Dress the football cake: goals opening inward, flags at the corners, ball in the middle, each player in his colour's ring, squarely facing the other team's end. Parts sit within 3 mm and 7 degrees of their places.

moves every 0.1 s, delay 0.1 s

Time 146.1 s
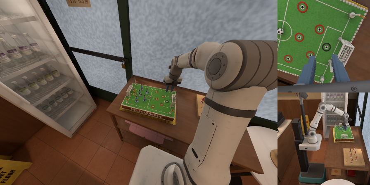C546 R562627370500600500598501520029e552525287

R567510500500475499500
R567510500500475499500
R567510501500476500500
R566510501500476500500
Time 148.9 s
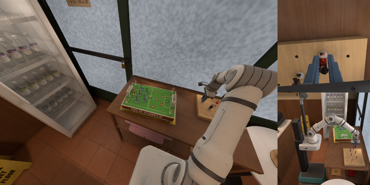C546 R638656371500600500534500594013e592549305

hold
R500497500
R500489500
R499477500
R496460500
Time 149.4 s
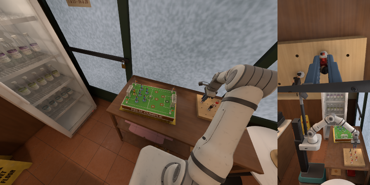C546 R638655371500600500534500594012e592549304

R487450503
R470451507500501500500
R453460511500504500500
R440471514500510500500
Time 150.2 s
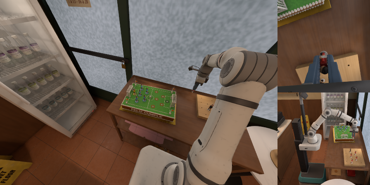C546 R607627378501600500555499583012e572534298

R430491517500533501500
R430493517500533501500
R430496517500534500500
R430501517500534500500
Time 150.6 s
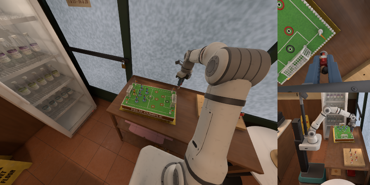C546 R579624385500600500587499550012e560532299

R431507517500534501500
R436515515500534501500
R448524513500532501500
R466532508500528501500
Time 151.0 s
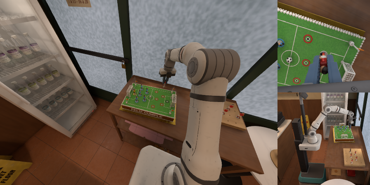C546 R551626392501600500600499505012e549535304

R484533504500522501500
R495526501500514501500
R499516500500507501500
hold
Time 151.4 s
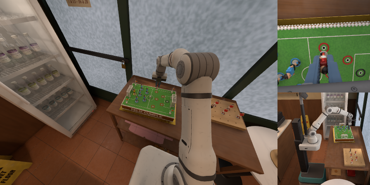C546 R541638394500600499596500473012e545540310

hold
R500499500
hold
R500501500
R501503500
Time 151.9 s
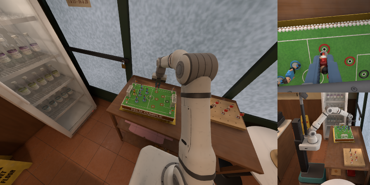C546 R541640394500600499596500471012e545541310

R502506501
R502509501
R501511500
R500511500
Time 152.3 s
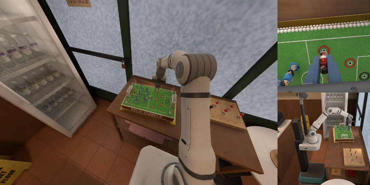C546 R542642394500600499596500471012e545542311

R500510499
R500508500
R500505500
hold
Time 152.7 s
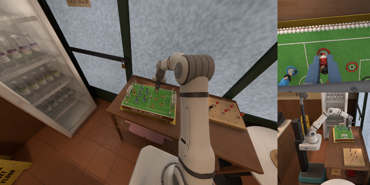C546 R542647394500600499596500471012e545543313

hold
hold
R500499499500500499511
hold
hold
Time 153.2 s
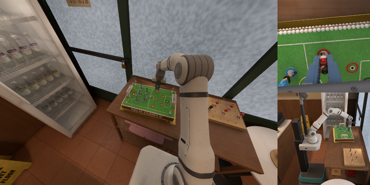C546 R542647394500600499596500471012e545543313

R500500500
hold
hold
R500497500
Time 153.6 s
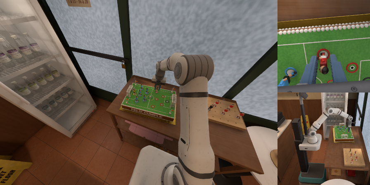C546 R542647394501600499596499471023e545543313

R500490500
R500478500
R500461499
R503449498
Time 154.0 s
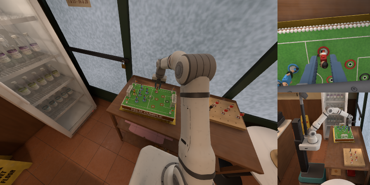C546 R542641394501600499596499471023e545542311

R510445496500501500500
R521454491500503500506
R537471485500506500500
R551488479500511500500
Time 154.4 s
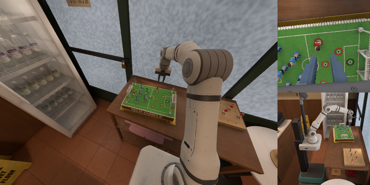C546 R548621392501600500595499469029e547535304

R561501476500516500500
R564507474500520500500
R564511473500524500500
R564512473499526500500
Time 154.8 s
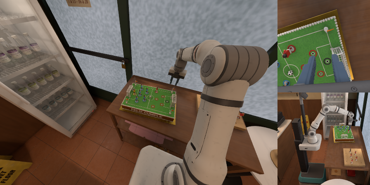C546 R572622382500600500585500447029e556530297

R564513474499526500500
R564514475500526499500
R564514475500527499500
R564513474500527499500
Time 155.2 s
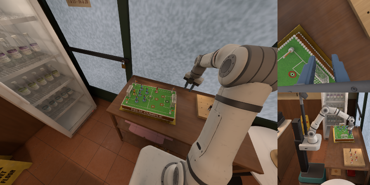C546 R598627372500600500560500420029e566529293

R564513474500526499500
R563514474500526499500
R563514474500526500500
R564514475500526500500
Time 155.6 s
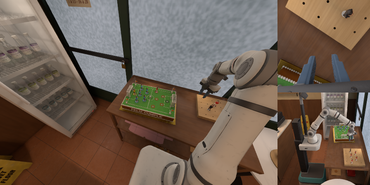C546 R624633361500600500526500403029e577532291

R564513474500526499500
R563513474500526499500
R561513475500525499500
R556513478500522500500
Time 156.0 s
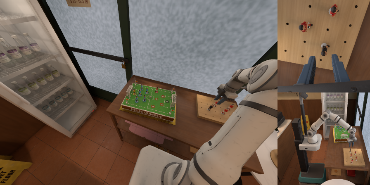C546 R650638350500600500489500401029e591537290

R546512482500518499500
R533511486500513499500
R518511492500507499500
R507510497500503500500
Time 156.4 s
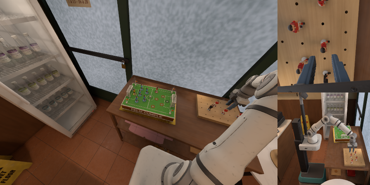C546 R667643343500600500467500406029e602544289

R501506500
hold
hold
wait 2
R501507499
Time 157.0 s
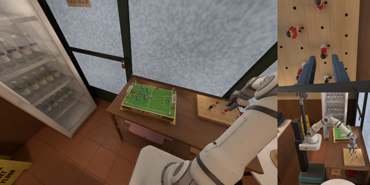C546 R668646343500600500465500406029e604545289

R502514498
R502521498
R501523500
R500520500
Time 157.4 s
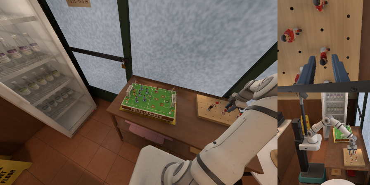C546 R668652343500600500465500406029e605547290

R500512500500501500480
R500505500
hold
R500500500
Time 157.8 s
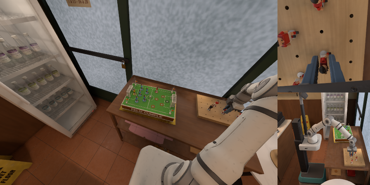C546 R668656343500600500465500406015e607549292

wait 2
R500499500500499500500
R500494500500498500500
R500487500500496500500
R500475499500490500500
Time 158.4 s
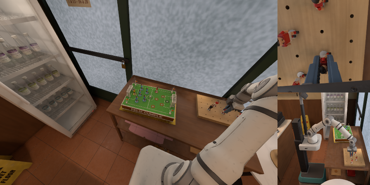C546 R668656343500600500466500406012e607549291

R499465500500484500500
R495456500500477500500
R489453500500470500500
R478458501500462499500
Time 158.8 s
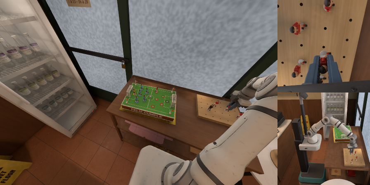C546 R668643343500600500486500401012e603544289

R466469503500456500500
R453481504499452500500
R446488504499449500500
R442492504500447500500
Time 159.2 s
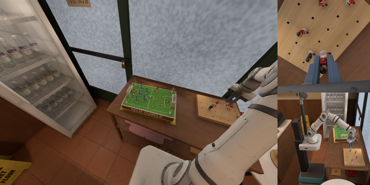C546 R655629344501600500544500410012e592535284

R441493504500447500500
R441493504500447500500
R441493504500447500500
R442493504499447501500
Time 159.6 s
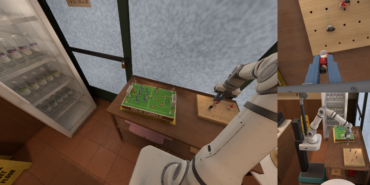C546 R632626346501600501593499463012e578526280

R442494505499448501500
R442494505500448501500
R441495504500447500500
R441495504500447500500
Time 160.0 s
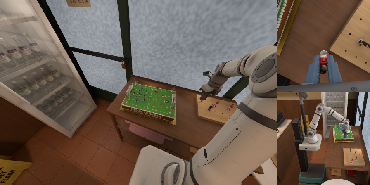C546 R608624348500600500593500536012e567521275

R441496505500447500500
R442496505500448501500
R442497504499448501500
R442499504499447501500
